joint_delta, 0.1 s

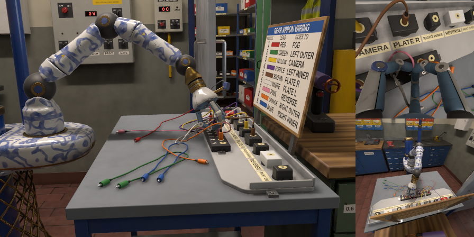R joints -12 45 -28 83 -6 28 135, 694 -157 916, 40 -41 -82, -69 -72 2, 0, tips 0 -13 132, 3 0 132, -5 4 132. Torso joints 494. Base. Camera 520 -1242 1203, 3 97 -22, 100 -4 -3

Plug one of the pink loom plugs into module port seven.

R494509496507499495506502t500512493i484493488m514491489 T499 B500500500
